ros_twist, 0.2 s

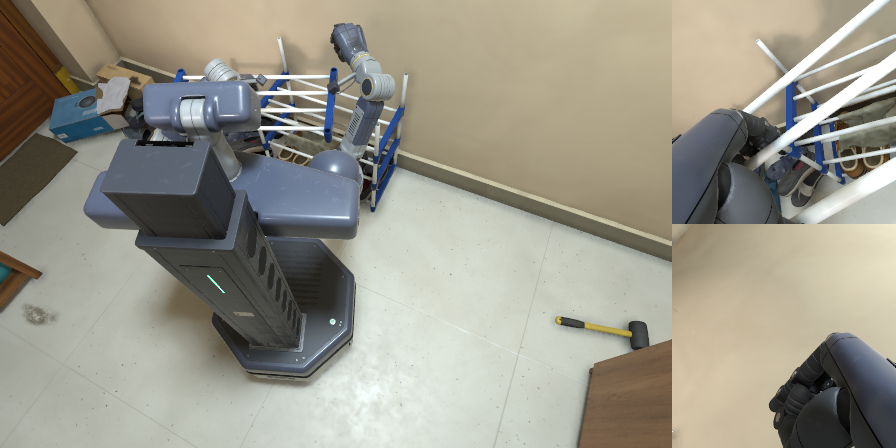R 558 -171 866, 74 41 -54, 47 26 84, 0, tips 22 44 81, 18 47 124, 6 43 75, -10 40 66, -23 38 60. L 531 111 655, 0 0 -100, -100 0 0, 80, tips 15 1 125, 21 -97 126, 4 -93 125, -13 -95 122, -28 -93 107. Base. Camera -413 -290 1586, 47 8 -88, 8 -100 -5

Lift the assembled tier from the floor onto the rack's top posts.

right_twist: {linear: {x: 0.000, y: 0.000, z: 0.000}, angular: {x: 0.00, y: 0.00, z: 0.00}}
right_gripper: {position: 0.000}
right_thumb: {thumb_x: 0.000, thumb_y: 0.000, thumb_z: 0.000}
right_index: {index_x: 0.000, index_y: 0.000, index_z: 0.000}
right_middle: {middle_x: 0.000, middle_y: 0.000, middle_z: 0.000}
right_ring: {ring_x: 0.000, ring_y: 0.000, ring_z: 0.000}
right_little: {little_x: 0.000, little_y: 0.000, little_z: 0.000}
left_twist: {linear: {x: 0.000, y: 0.000, z: 0.000}, angular: {x: 0.00, y: 0.00, z: 0.00}}
left_gripper: {position: 0.065}
left_thumb: {thumb_x: 0.000, thumb_y: 0.000, thumb_z: 0.000}
left_index: {index_x: 0.000, index_y: 0.000, index_z: 0.000}
left_middle: {middle_x: 0.000, middle_y: 0.000, middle_z: 0.000}
left_ring: {ring_x: 0.004, ring_y: -0.009, ring_z: -0.003}
left_little: {little_x: 0.000, little_y: 0.000, little_z: 0.000}
cmd_vel: {linear: {x: 0.041, y: 0.000}, angular: {z: -0.06}}
